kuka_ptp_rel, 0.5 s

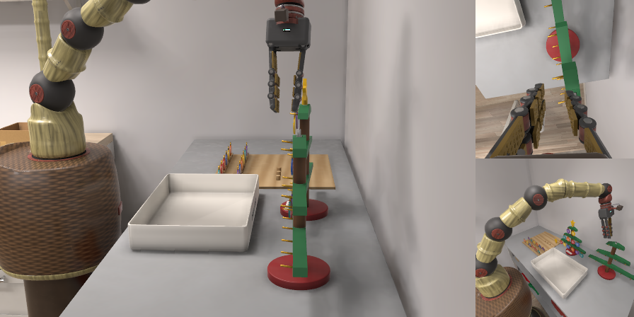R joints 31 38 11 48 -19 79 -100, 651 -476 1222, -10 -31 -94, 95 -31 0, 30. Torso joints 273. Base. Camera 472 -1615 1410, 6 96 -26, 100 -7 -3

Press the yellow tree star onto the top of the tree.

PTP_REL {A1 -3.18, A2 -7.79, A3 4.18, A4 8.71, A5 2.10, A6 0.70, A7 23.31}
GRIP(24.3)
